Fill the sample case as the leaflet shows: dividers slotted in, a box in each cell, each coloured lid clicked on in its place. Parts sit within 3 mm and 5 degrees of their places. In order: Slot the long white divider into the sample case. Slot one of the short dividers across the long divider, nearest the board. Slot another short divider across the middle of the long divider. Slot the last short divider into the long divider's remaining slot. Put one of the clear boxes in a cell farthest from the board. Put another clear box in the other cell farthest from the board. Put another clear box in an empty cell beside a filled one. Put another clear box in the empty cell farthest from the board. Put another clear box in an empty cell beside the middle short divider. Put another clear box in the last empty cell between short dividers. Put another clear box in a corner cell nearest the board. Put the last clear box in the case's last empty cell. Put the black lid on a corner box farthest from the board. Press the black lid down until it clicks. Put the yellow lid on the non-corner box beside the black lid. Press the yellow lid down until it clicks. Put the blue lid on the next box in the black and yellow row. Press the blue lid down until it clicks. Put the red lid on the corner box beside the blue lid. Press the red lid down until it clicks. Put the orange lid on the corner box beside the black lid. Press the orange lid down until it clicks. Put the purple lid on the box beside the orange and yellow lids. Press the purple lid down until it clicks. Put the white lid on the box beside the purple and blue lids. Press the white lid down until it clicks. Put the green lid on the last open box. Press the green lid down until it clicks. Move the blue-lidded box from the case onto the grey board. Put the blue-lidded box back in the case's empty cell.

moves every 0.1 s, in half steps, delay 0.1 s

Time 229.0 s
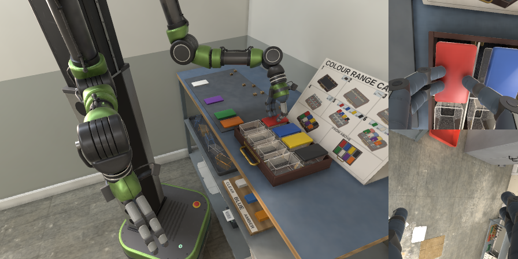C538 R461620311534583455550444434126t500425646i512574647m488574647e417574402 L570642444501600500532499405023t500521645i512481646m488481646e480576478

L488462506t500517501i500481501m500482501
L476458512t500515500m500484500
L445474525t500509500i500490500
L414492537m500495500
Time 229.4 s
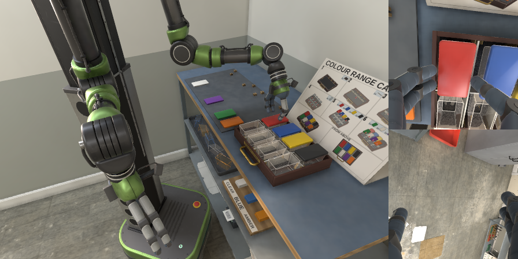C538 R463620311533583455550445434126t500425646i512574647m488574647e417574402 L569638445500600500532500405052t500535646i512466647m488467647e478577479

L396506546
L388512550
L388518552
L388524550
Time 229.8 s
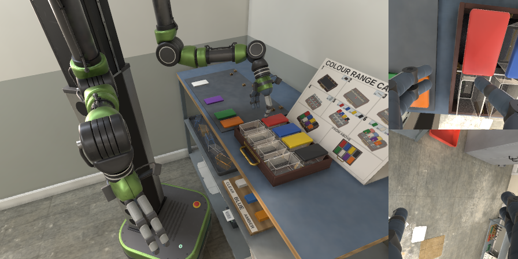C538 R462620311533583455550444434126t500425646i512574647m488574647e417574402 L553637451501600500532500405060t500539646i512462647m488462647e462578482

L390532549
L396538546
L416536538
L437528529
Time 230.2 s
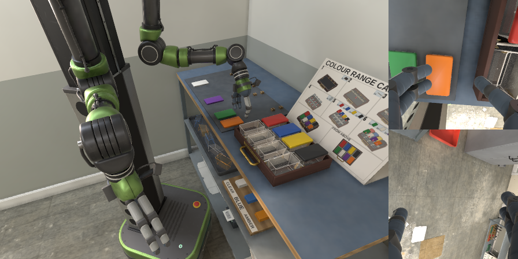C538 R462620311533583455550444434126t500425646i512574647m488574647e417574402 L535642459501600500532500405060t500539646i512462647m488462647e443576484

L464518516
hold
hold
hold
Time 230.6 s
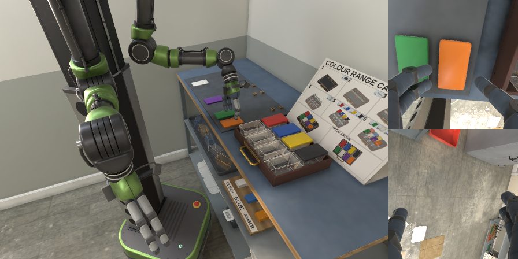C538 R462620311533583455550444434126t500425646i512574647m488574647e417574402 L527646463501600500532500405060t500539646i512462647m488462647e436574483

hold
hold
L497512500500502500500
L497528500
